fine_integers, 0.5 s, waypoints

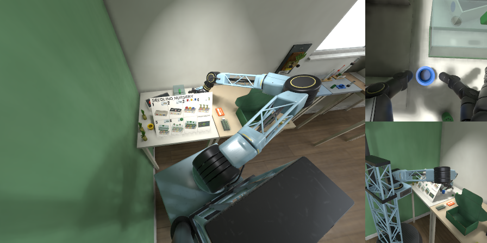R 603 -245 58, 15 42 -90, 94 -33 0, 59, tips 0 -42 176, 30 124 157, 0 40 178, -30 125 157. Base. Camera 4 170 844, 51 -26 -82, -46 -89 0
60290,-24536,5846,-23072,-16315,-5374,5879,0,-4220,17584,3034,12435,15710,0,3989,17760,-3034,12452,15700,0,0,0

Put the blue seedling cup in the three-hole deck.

60330,-24525,4755,-23086,-16321,-5378,5671,0,-4020,17584,3034,12463,15693,0,3889,17760,-3034,12406,15759,-6,0,1
